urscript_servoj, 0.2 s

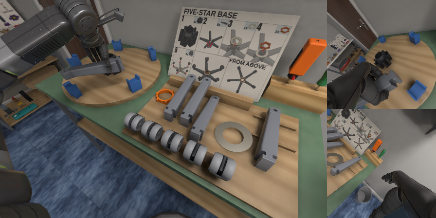R joints 130 88 -64 127 -79 105 -139, 327 -360 254, 0 0 -100, 100 0 0, 96, tips 15 -12 123, 21 106 124, 4 106 125, -13 107 122, -28 104 102. L joints 115 68 -86 99 64 -95 74, 539 436 147, 1 -5 -100, -68 -73 3, 33, tips 15 -21 124, 20 -70 125, 4 -70 125, -13 -69 122, -28 -68 109. Torso joints 172. Base. Head 22 39. Camera 160 32 430, 60 29 -74, 36 -93 -7
servoj([2.2610, 1.5337, -1.1161, 2.2200, -1.3811, 1.8246, -2.4314]) # right
rq_move(0) # right
set_thumb([0.015, -0.012, 0.123]) # right
set_index([0.021, 0.106, 0.124]) # right
set_middle([0.004, 0.106, 0.125]) # right
set_ring([-0.013, 0.107, 0.122]) # right
set_little([-0.028, 0.104, 0.102]) # right
servoj([1.9986, 1.1796, -1.5019, 1.7259, 1.1119, -1.6667, 1.2851]) # left
rq_move(166) # left
set_thumb([0.015, -0.021, 0.124]) # left
set_index([0.020, -0.070, 0.125]) # left
set_middle([0.004, -0.070, 0.125]) # left
set_ring([-0.013, -0.069, 0.122]) # left
set_little([-0.028, -0.068, 0.109]) # left
set_torso([0.172])
set_base([0.000, 0.000, 0.0000])
set_head([0.3800, 0.6758])

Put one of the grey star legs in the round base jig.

servoj([2.2601, 1.5342, -1.1170, 2.2204, -1.3817, 1.8230, -2.4316]) # right
servoj([1.9918, 1.1361, -1.5141, 1.5591, 1.0487, -1.7045, 1.3181]) # left
rq_move(205) # left
set_thumb([0.013, -0.050, 0.115]) # left
set_index([0.020, -0.053, 0.120]) # left
set_middle([0.004, -0.062, 0.123]) # left
set_ring([-0.012, -0.065, 0.121]) # left
set_little([-0.029, -0.067, 0.109]) # left
